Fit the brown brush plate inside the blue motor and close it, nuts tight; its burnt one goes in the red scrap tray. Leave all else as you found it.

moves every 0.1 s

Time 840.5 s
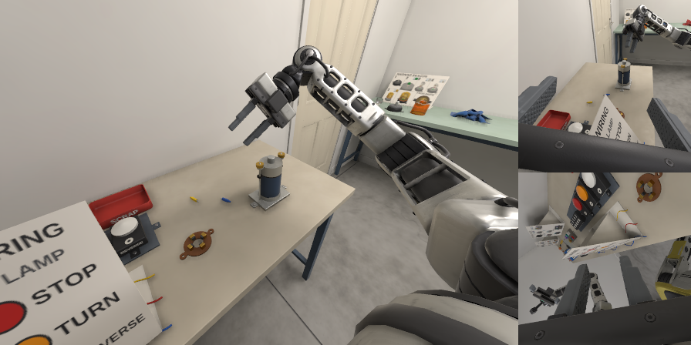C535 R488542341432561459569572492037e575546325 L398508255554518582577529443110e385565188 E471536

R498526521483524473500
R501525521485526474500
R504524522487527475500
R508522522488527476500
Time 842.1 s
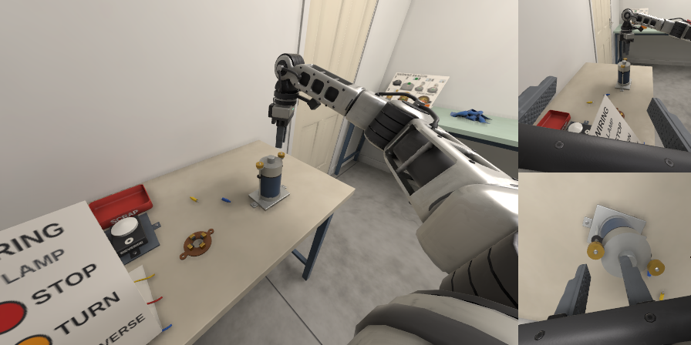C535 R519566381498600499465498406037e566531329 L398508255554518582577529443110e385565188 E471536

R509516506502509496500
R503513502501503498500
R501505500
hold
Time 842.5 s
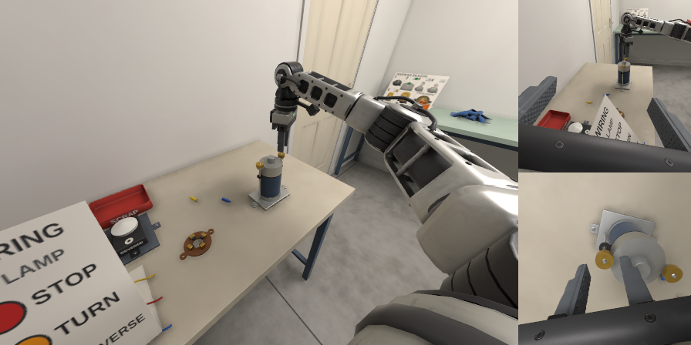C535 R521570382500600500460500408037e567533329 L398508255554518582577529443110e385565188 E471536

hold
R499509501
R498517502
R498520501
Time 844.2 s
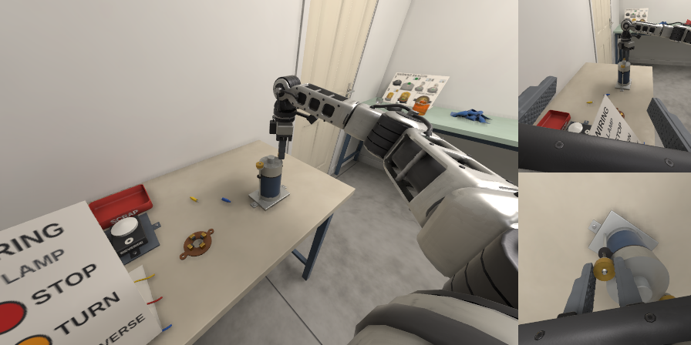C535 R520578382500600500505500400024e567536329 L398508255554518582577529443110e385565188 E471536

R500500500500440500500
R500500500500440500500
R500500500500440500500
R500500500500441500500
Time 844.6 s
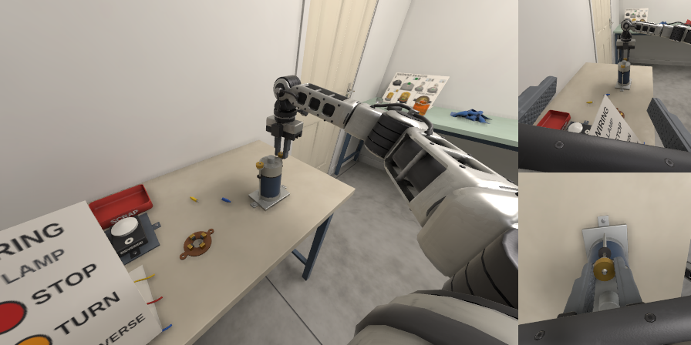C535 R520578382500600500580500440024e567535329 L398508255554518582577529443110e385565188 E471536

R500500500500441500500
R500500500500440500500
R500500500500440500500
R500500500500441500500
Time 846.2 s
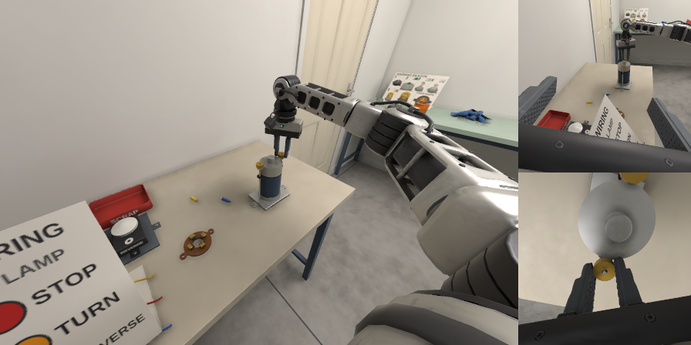C535 R520578382500600500404500527024e567534329 L398508255554518582577529443110e385565188 E471536

R499500500500441500500
R499500500500440501500
R500500500500444501500
R500500500500465500500
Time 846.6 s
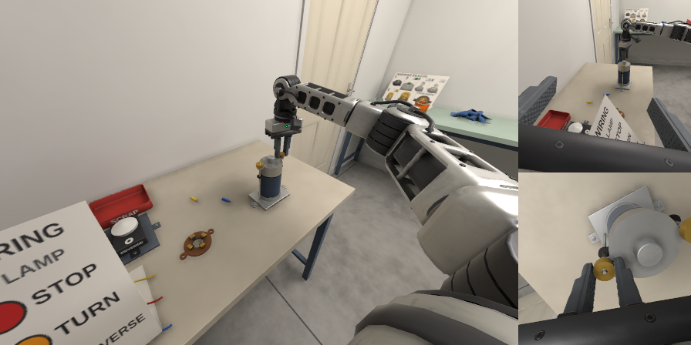C535 R520578382500600500414500449024e567534329 L398508255554518582577529443110e385565188 E471536

R500500500500487500500
hold
hold
R500500500500500500511
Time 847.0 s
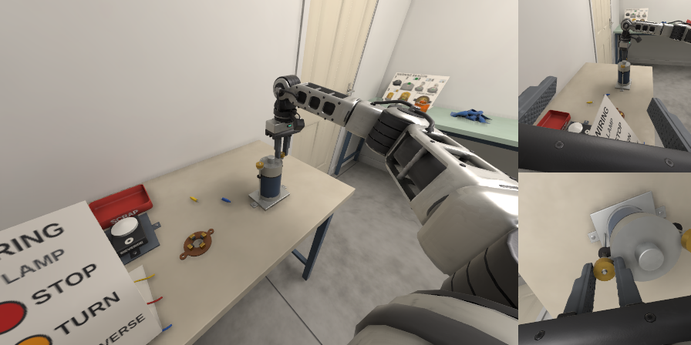C535 R520578382500600500417500445024e567534329 L398508255554518582577529443110e385565188 E471536

hold
hold
hold
R500500500500504500500
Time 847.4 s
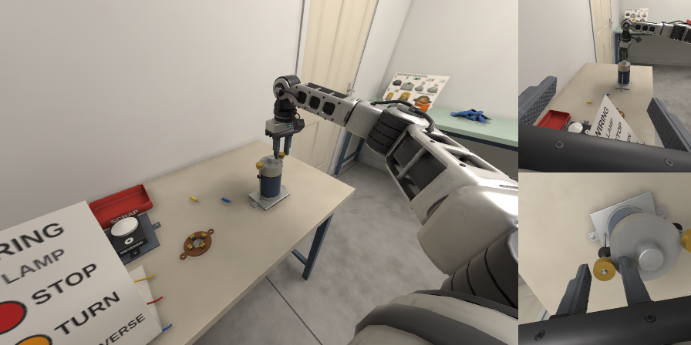C535 R520578382500600500416500445035e567534329 L398508255554518582577529443110e385565188 E471536

R500500500500525500500
R500500500500548500500
R500500500500559500500e501499501
R500500500500560500500
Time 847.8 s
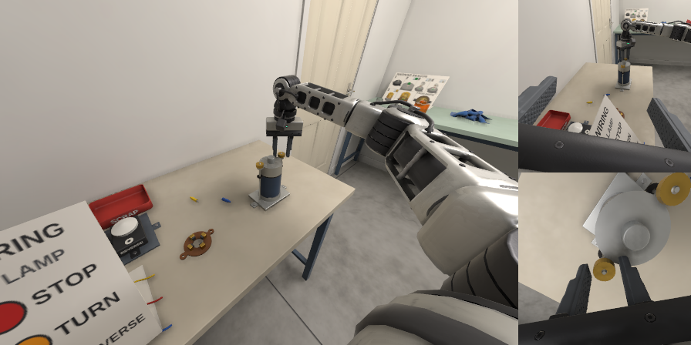C535 R520578382500600500401500510035e567534329 L398508255554518582577529443110e385565188 E471536

R500500500500561500500
R500500500500561500500
R500500500500561500500
R500500500500561500500
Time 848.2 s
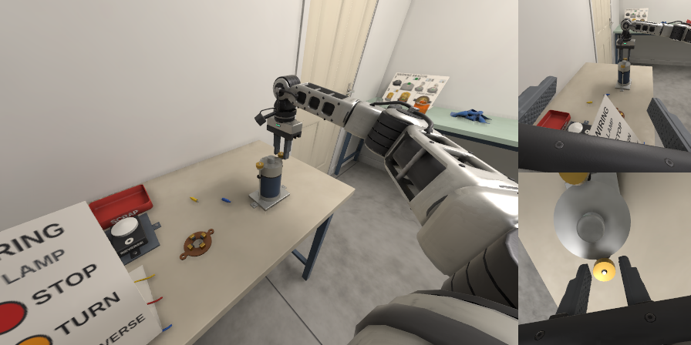C535 R520578382500600500446500584035e567534329 L398509255554518582577529443110e385565188 E471536

R500501500500561500500
R500500500500561500500
R500500500500561500500
R500500500500561500500e502497500
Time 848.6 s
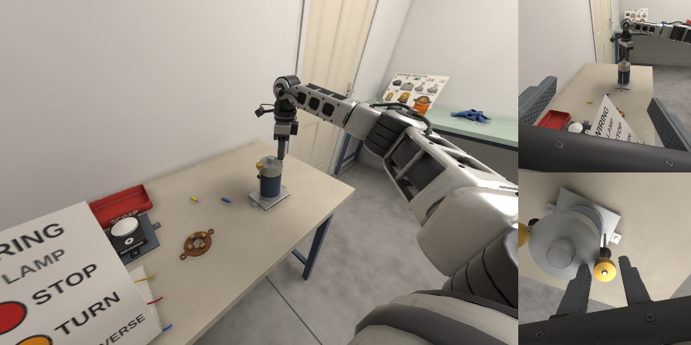C535 R520578382500600500532501595035e567535329 L398509255554518582577529443110e385565188 E471536

R500500500500561500500
R500499500501561500500
R500500500500561500500
R500500500500561500500
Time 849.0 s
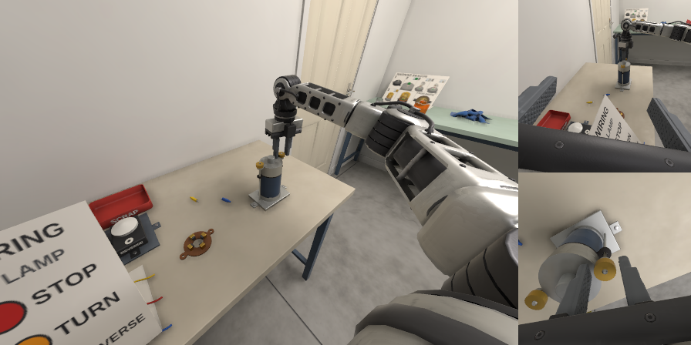C535 R520578382500600500594500533035e568534329 L398508255554518582577529443110e385565188 E471536

R500500500500561500500
R500500500500560500500
R500500500500560500500
R500500500500561500500
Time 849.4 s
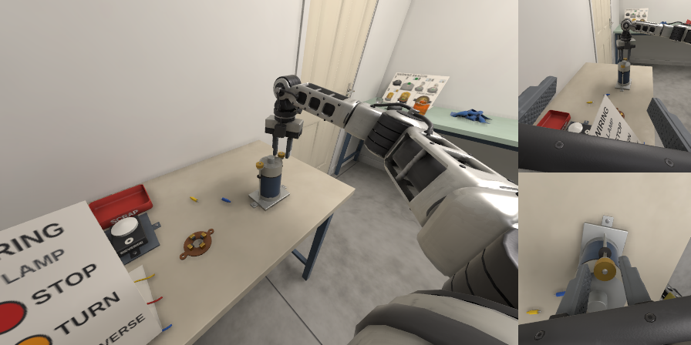C535 R520578382500600500585500448035e567535329 L398508255554518582577529443110e385565188 E471536

R500500500500561500500
R500500500499557500466
R500500500499536500500
R500500500500514500500
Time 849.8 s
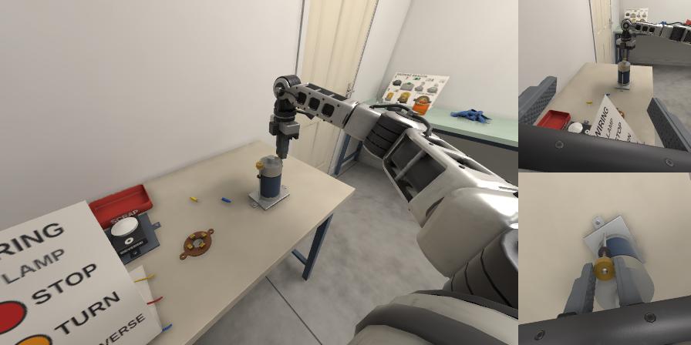C535 R520578382500600500536500407024e567536329 L398508255554518582577529443110e385565188 E471536

hold
R500500500500496500500
R500500500500474500500
R500500500500452500500
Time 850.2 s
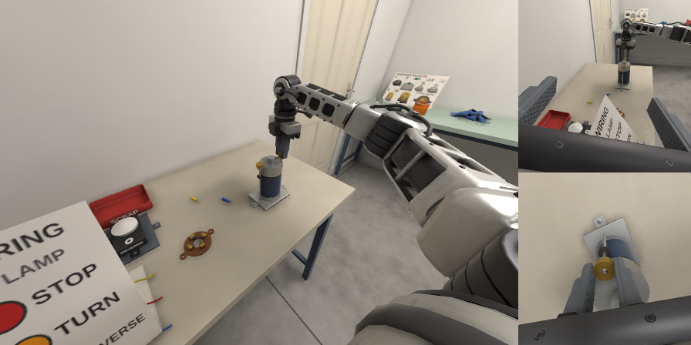C535 R520578382500600500557500418024e567536329 L398508255554518582577529443110e385565188 E471536

R500500500500442500500
R500500500500440500500
R500500500500439500500
R500500500500439500500
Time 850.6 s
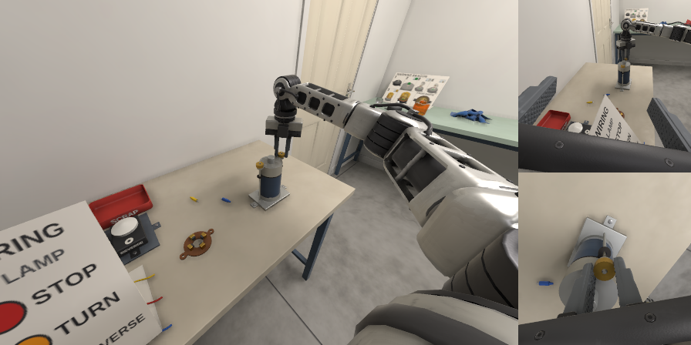C535 R520578382500600500600500492024e567535329 L398508255554518582577529443110e385565188 E471536

R499500500500439500500
R499500500500439500500
R499500500500439500500
R499500500500439500500
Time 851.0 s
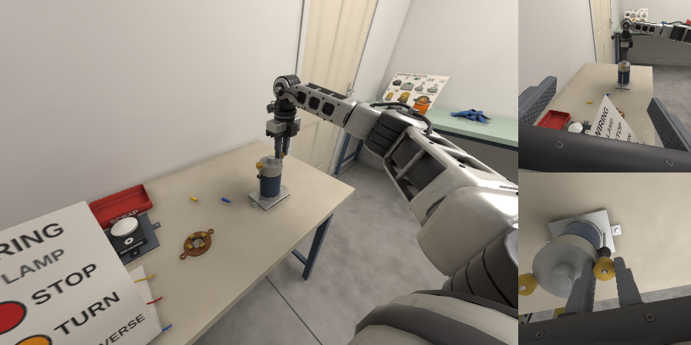C535 R520578382500600500568500573024e567535329 L398508255554518582577529443110e385565188 E471536

R499500500500439500500
R499500500500439500500
R499500500500438501500
R499500500500438501500
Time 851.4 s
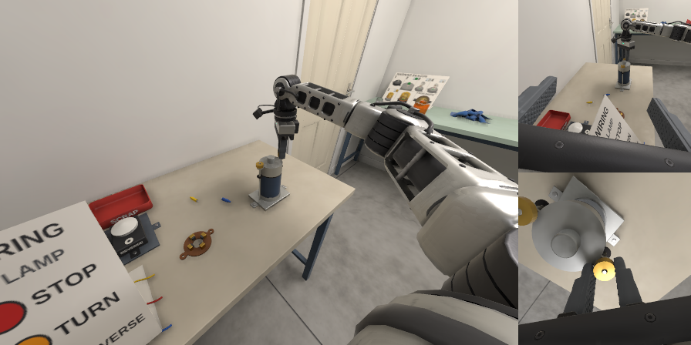C535 R520578382500600500485500599024e567535329 L398508255554518582577529443110e385565188 E471536

R499500500500439500500
R499500500500439500500
R499500500500439500500
R499500500500439500500
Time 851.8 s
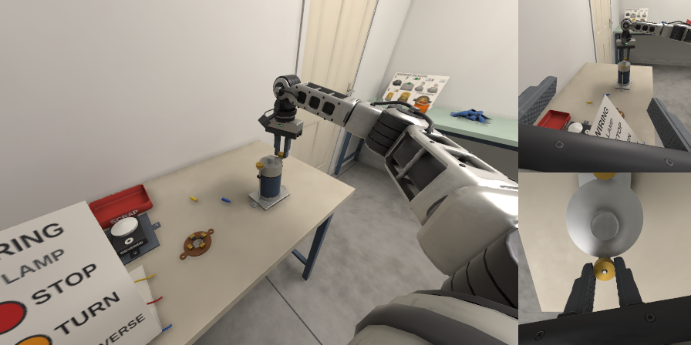C535 R520578382500600500413500550024e567534329 L398508255554518582577529443110e385565188 E471536

R499500500500439500500
R499500500500439500500
R499500500500439500500
R499500500500443500500
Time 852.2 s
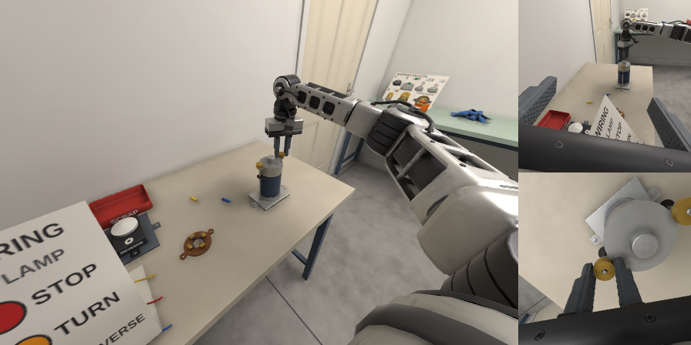C535 R520578382500600500407500464024e567534329 L398508255554518582577529443110e385565188 E471536

R499500500500464500500
R500501500500486500500
hold
hold
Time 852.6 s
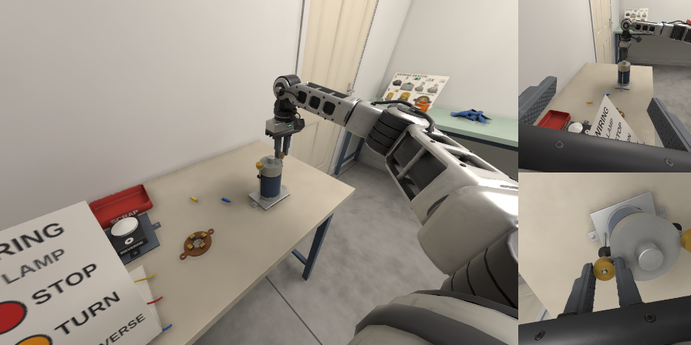C535 R520578382500600500417500444024e567534329 L398508255554518582577529443110e385565188 E471536

R499501500500501500511
hold
R500500500
hold
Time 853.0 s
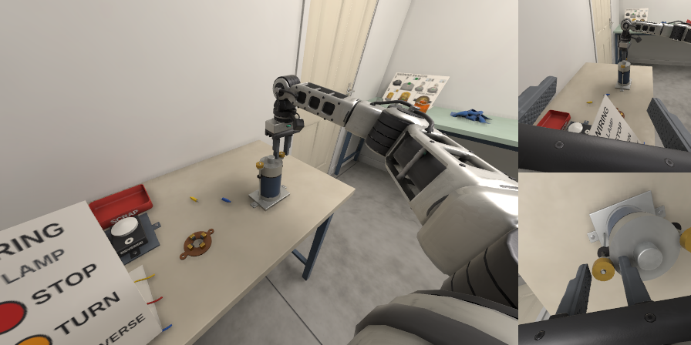C535 R520578382500600500417500445035e567534329 L398508255554518582577529443110e385565188 E471536

R501499500500504500500
R500500500500525500500e501497501
R500500500500547500500
R500500500500558500500
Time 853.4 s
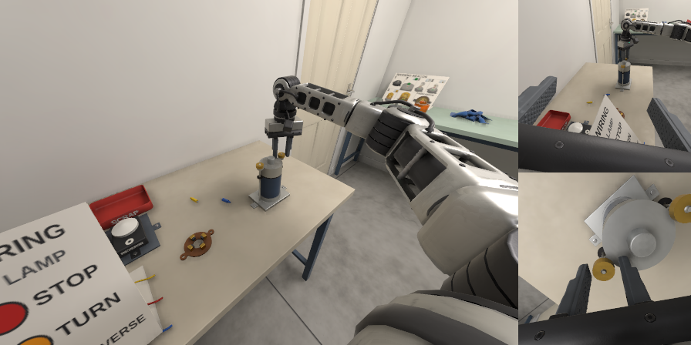C535 R520578382500600500401500488035e568534329 L398509255554518582577529443110e385566188 E471536

R500501500500561500500
R500500500500561500500
R500500500500561500500
R500500500500561501500
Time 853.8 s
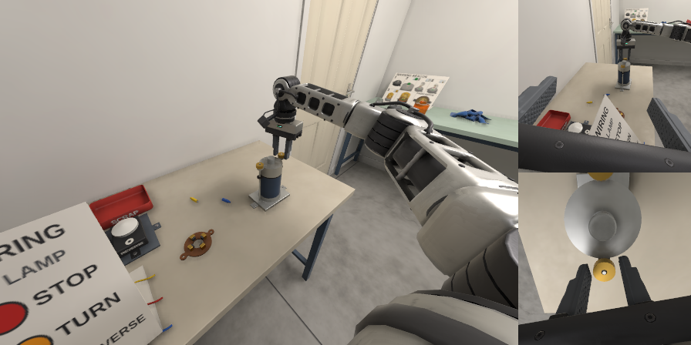C535 R520578382500600500429500570035e567535329 L398509255554518582577529443110e385566188 E471536

R500500500500561500500
R500500500500561500500
R500500500500561500500
R500500500500561500500
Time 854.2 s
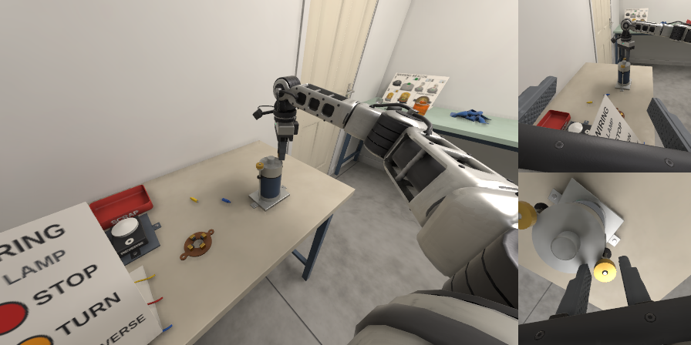C535 R520578382500600500511500599035e567535329 L398509255554518582577529443110e385566188 E471536

R500500500500561500500
R500500500500561500500e501498500
R500500500500561500500
R500500500500561500500
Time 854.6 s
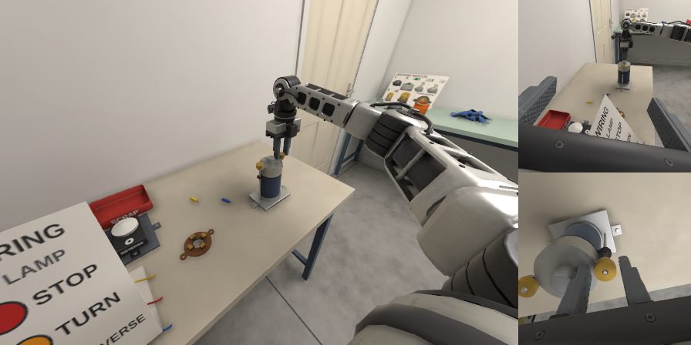C535 R520578382500600500584500554035e567535329 L398509255554518582577529443110e385565188 E471536

R500500500500560500500
R500500500500560500500
R500500500500561500500
R500500500500561500500
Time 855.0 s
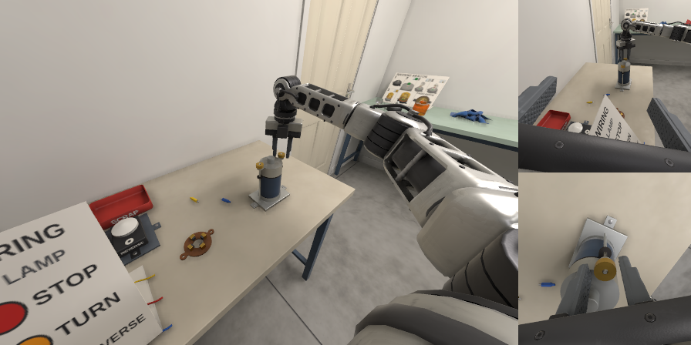C535 R520578382500600500595500468035e567536329 L398509255554518582577529443110e385565188 E471536

R500500500500561500500
R500500500500561500500
R500500500499557500465
R500500500499536500500
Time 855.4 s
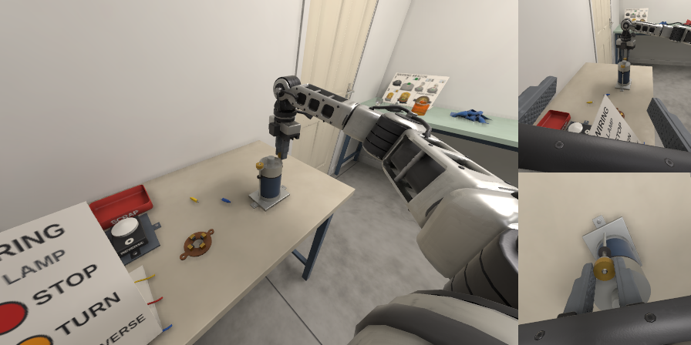C535 R520578382500600500540500408023e567536329 L398509255554518582577529443110e385565188 E471536

R500500500500514500500
hold
R500500500500496500500
R500500500500474500500
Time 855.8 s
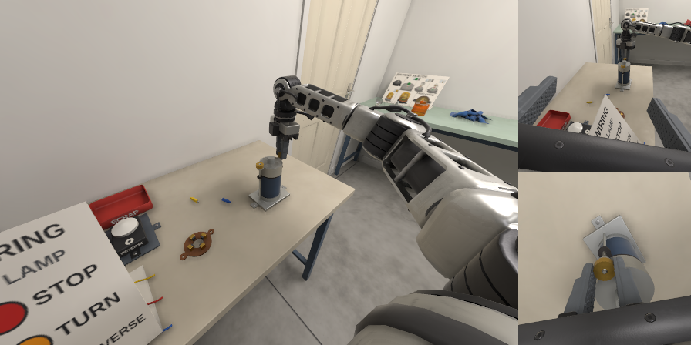C535 R520578382500600500541500409023e567537329 L398509255554518582577529443110e385565188 E471536

R500500500500452500500
R500500500500442500500
R500500500500440500500
R500500501500439500500
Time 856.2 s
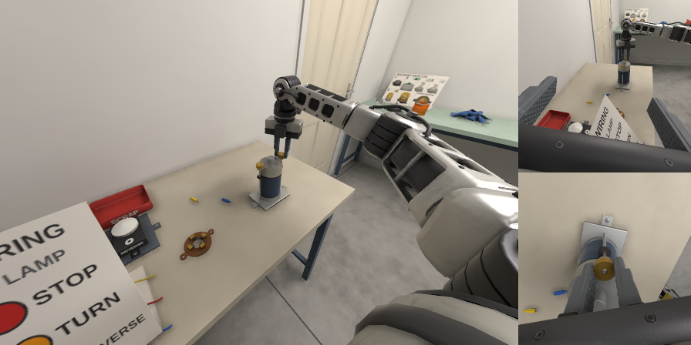C535 R520578382500600500595500470023e567536329 L398509255554518582577529443110e385565188 E471536

R500500501500439500500
R500500501501439500500
R499500501501439500500
R499500501500439500500
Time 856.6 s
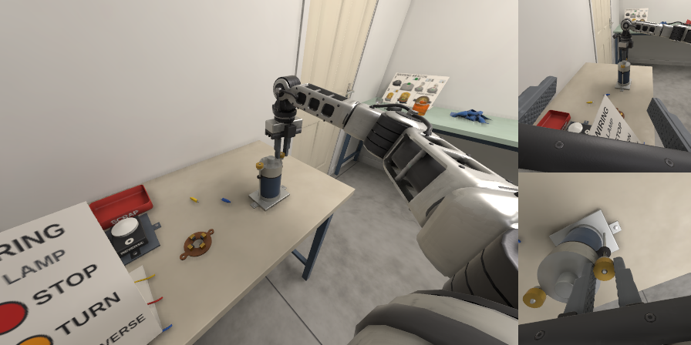C535 R520578382500600500583500556023e567536329 L398509255554518582577529443110e385565188 E471536

R499500501500439500500
R499500500500439501500
R499500500500439501500
R499500500500439500500
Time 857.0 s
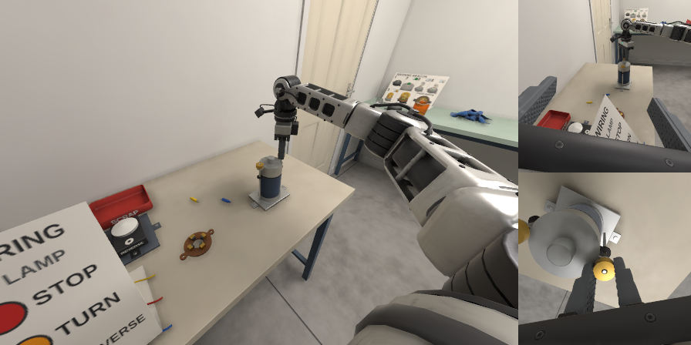C535 R520578382500600500508500600023e567535329 L398509255554518582577529443110e385565188 E471536

R499500500500439500500
R499500500500439501500
R499500500500439500500
R499500500500439500500
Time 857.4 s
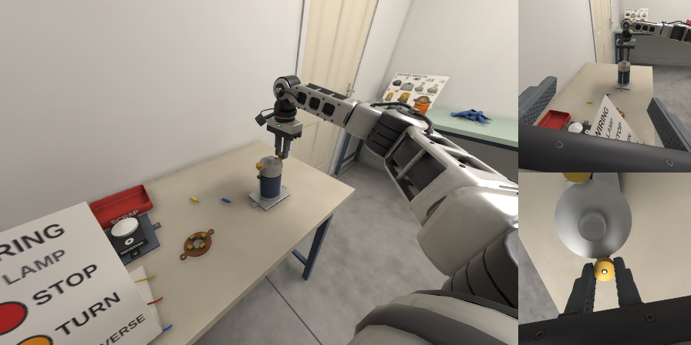C535 R520578382500600500427500569023e567535329 L398509255554518582577529443110e385565188 E471536

R499500500500439500500
R499500500500439500500
R499500500500439500500
R499500499500439500500
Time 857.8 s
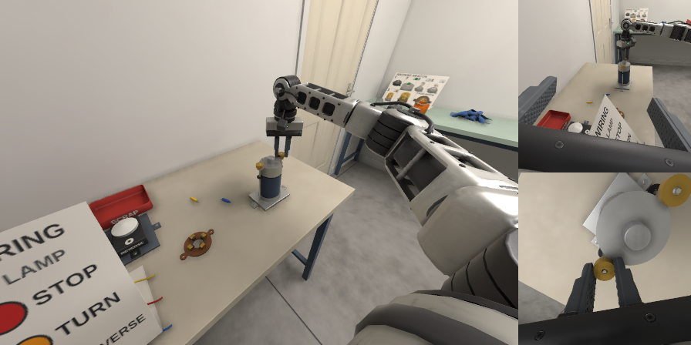C535 R520578382500600500401500486023e567534329 L398509255554518582577529443110e385565188 E471536

R499500499500443500500
R500500499500463500500
hold
hold
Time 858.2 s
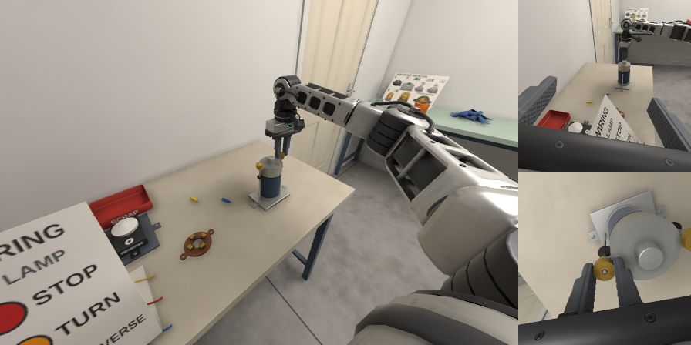C535 R520578382500600500416500445023e568534329 L398509255554518582577529443110e385565188 E471536

hold
R500500500500500500511
hold
hold
R500500500
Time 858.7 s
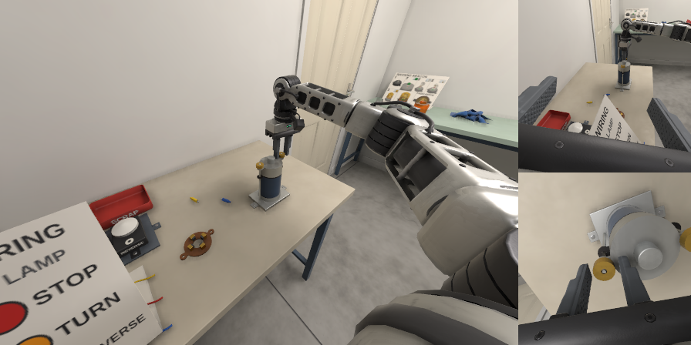C535 R520578382500600500417500445034e567534329 L398509255554518582577529443110e385565188 E471536

R500500500500514500500
R500500500500538500500e500497500 Le499500500
R500500500500554500500
R500500500500560500500
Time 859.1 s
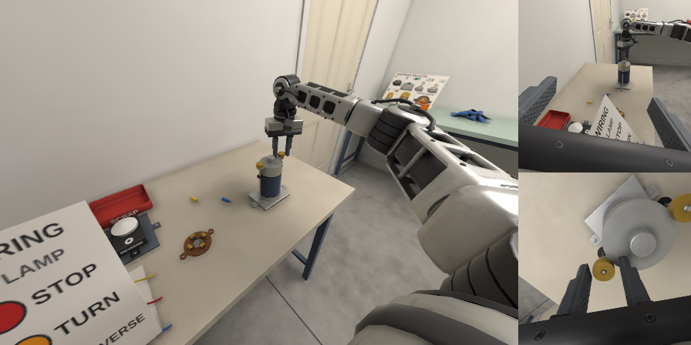C535 R520578382500600500401500488034e567533329 L398508255554518582577529443110e385565188 E471536

R500500500500561500500
R500500500500561500500
R500500500500561500500
R500500500500561501500
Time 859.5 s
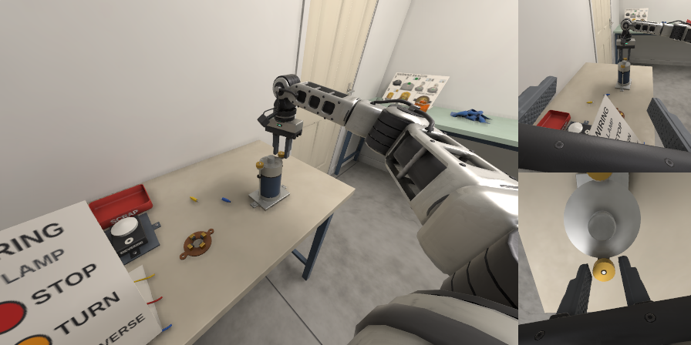C535 R520577382500600500429500570034e567534329 L398508255554518582577529443110e385565188 E471536

R500500500500561501500
R501500500500561500500
R500500500500561500500
R500500500500561500500
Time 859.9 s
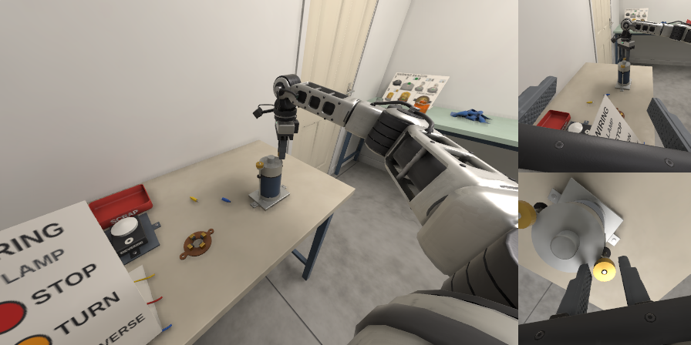C535 R520577382500600500511500599034e567534329 L398508255554518582577529443110e385565188 E471536

R500500500500561500500
R500500500500561500500
R500500500500561500500
R500500500500560500500e501498500
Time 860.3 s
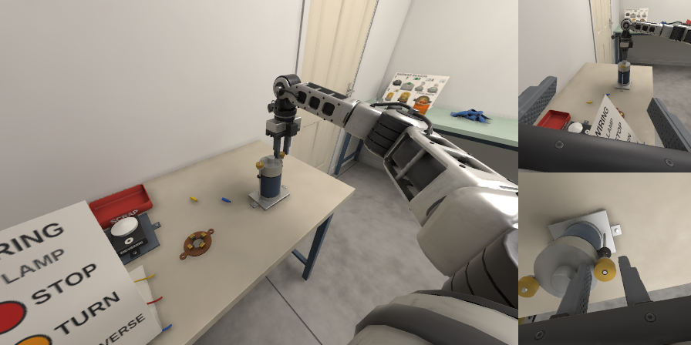C535 R520577382500600500585500553034e567535329 L398508255554518582577529443110e385565188 E471536

R500500500500560500500
R500500500500561500500
R500500500500561500500
R500500500500561500500
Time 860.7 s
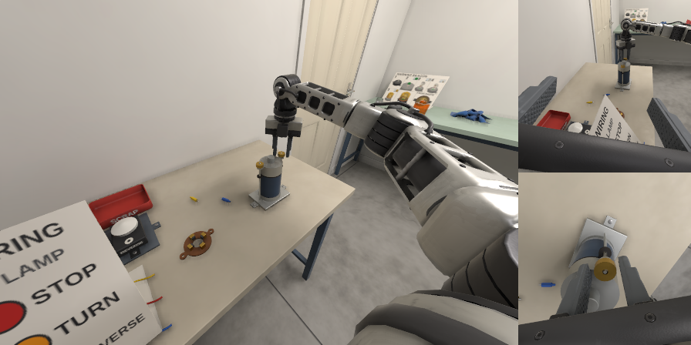C536 R519579382500600500595500468034e566536329 L398510255554518582577529443110e385566187 E471536

R500500500500561500500
R500500499500561500500
R500500500500548500466
R500500500500524500500
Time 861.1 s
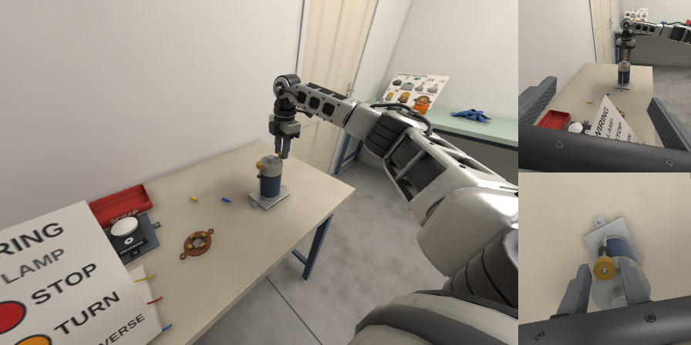C536 R519579382500600500540500408026e566537329 L398509255554518582577529443110e385566187 E471536

hold
hold
R500500500500486500500
R500500500500462500500
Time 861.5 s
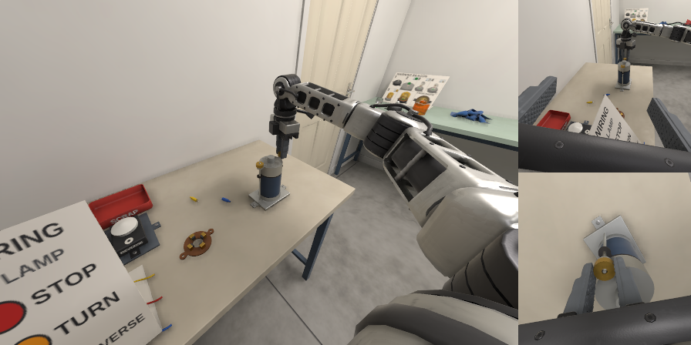C536 R519579382500600500542500409023e566537329 L398509255554518582577529443110e385566187 E471536

R500500500500446500500
R500500500500440500500
R500500500500439500500
R500500500500439500500
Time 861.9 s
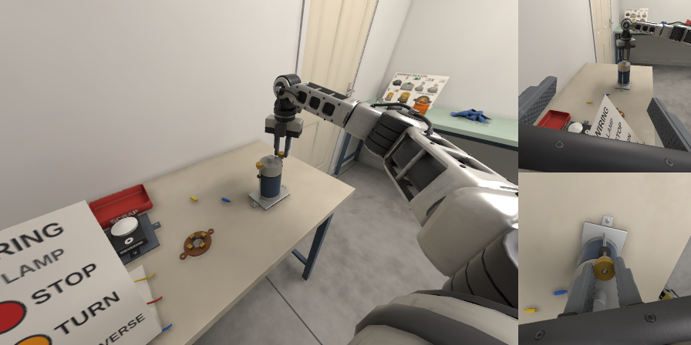C536 R519579382500600500596500471023e567537329 L398510255554518582577529443110e385566187 E471536

R500500500500439500500
R500500500500439500500
R499500500500439500500
R499500500500439500500
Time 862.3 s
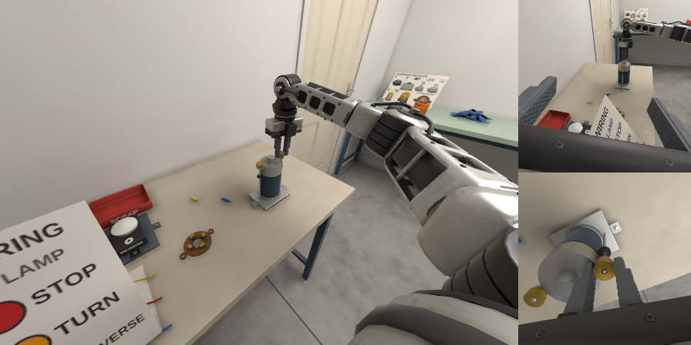C536 R519579382500600500583500556023e567536329 L398509255554518582577529443110e385566187 E471536

R499500500500439500500
R499500500500439500500
R499500500500439500500
R499500500500439500500
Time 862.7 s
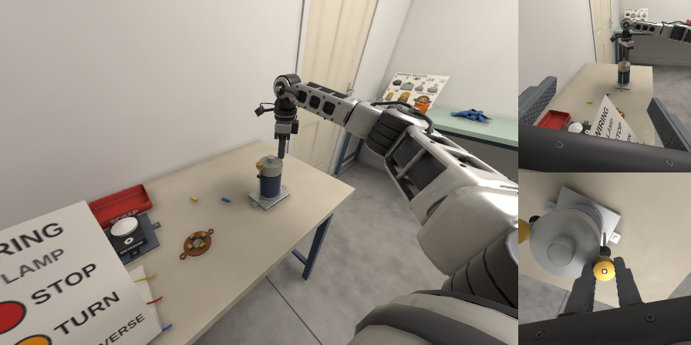C536 R519578382500600500508500600023e566536329 L398509255554518582577529443110e385566187 E471536

R499500500500439500500
R499500500500439500500
R499500500500439500500
R499500500500439500500e501497500
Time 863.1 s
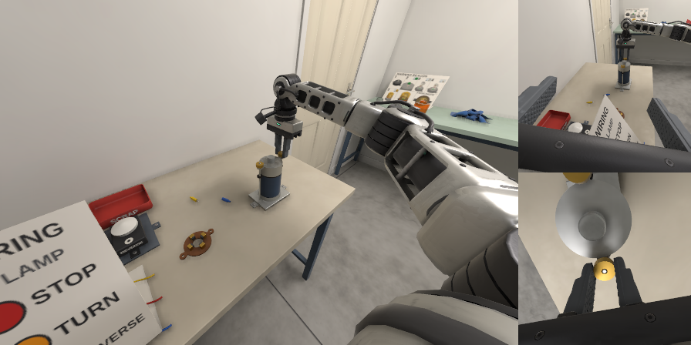C536 R519578382500600500427500568023e566535329 L398509255554518582577529443110e385566187 E471536

R499500500500439500500
R499500500500439501500
R499500500500439501500
R499500500500439500500
